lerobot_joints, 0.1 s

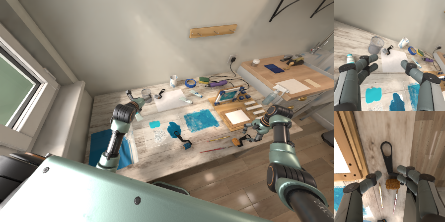R joints 34 23 59 23 -99 140, 561 -411 60, -5 9 -99, -87 -49 0, 34, tips 0 -26 145, 12 25 147, -12 25 146. L joints -5 8 128 0 -62 130, 561 273 234, 87 6 -48, 31 -84 45, 50, tips 0 34 145, 12 -33 146, -12 -33 147. Torso joints 751. Base. Head 14 52. Camera 126 18 726, 60 15 -79, 24 -97 0
{"right_j1.pos": 34.2, "right_j2.pos": 22.5, "right_j3.pos": 59.4, "right_j4.pos": 23.3, "right_j5.pos": -99.1, "right_j6.pos": 139.9, "right_grip.pos": 27, "right_thumb_x.pos": 0.0, "right_thumb_y.pos": -25.8, "right_thumb_z.pos": 145.5, "right_index_x.pos": 11.5, "right_index_y.pos": 25.2, "right_index_z.pos": 146.8, "right_middle_x.pos": -11.5, "right_middle_y.pos": 25.1, "right_middle_z.pos": 146.3, "left_j1.pos": -4.7, "left_j2.pos": 8.3, "left_j3.pos": 128.0, "left_j4.pos": -0.1, "left_j5.pos": -62.4, "left_j6.pos": 130.3, "left_grip.pos": 40, "left_thumb_x.pos": 0.0, "left_thumb_y.pos": 34.3, "left_thumb_z.pos": 145.2, "left_index_x.pos": 11.5, "left_index_y.pos": -32.8, "left_index_z.pos": 146.4, "left_middle_x.pos": -11.5, "left_middle_y.pos": -33.4, "left_middle_z.pos": 146.7, "t1.pos": 751.5, "forward.pos": 0.0, "left.pos": 0.0, "turn_left.pos": 0.0, "pan.pos": 14.0, "tilt.pos": 52.0}

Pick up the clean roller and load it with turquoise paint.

{"right_j1.pos": 34.1, "right_j2.pos": 22.4, "right_j3.pos": 59.3, "right_j4.pos": 23.2, "right_j5.pos": -98.8, "right_j6.pos": 139.8, "right_grip.pos": 27, "right_thumb_x.pos": 0.0, "right_thumb_y.pos": -25.7, "right_thumb_z.pos": 145.5, "right_index_x.pos": 11.5, "right_index_y.pos": 25.3, "right_index_z.pos": 146.8, "right_middle_x.pos": -11.5, "right_middle_y.pos": 24.4, "right_middle_z.pos": 146.3, "left_j1.pos": -4.7, "left_j2.pos": 8.3, "left_j3.pos": 127.9, "left_j4.pos": 0.0, "left_j5.pos": -62.4, "left_j6.pos": 130.4, "left_grip.pos": 40, "left_thumb_x.pos": 0.0, "left_thumb_y.pos": 35.0, "left_thumb_z.pos": 145.2, "left_index_x.pos": 11.5, "left_index_y.pos": -33.7, "left_index_z.pos": 146.3, "left_middle_x.pos": -11.5, "left_middle_y.pos": -33.2, "left_middle_z.pos": 146.7, "t1.pos": 751.4, "forward.pos": 0.0, "left.pos": -0.1, "turn_left.pos": 0.0, "pan.pos": 14.0, "tilt.pos": 52.0}
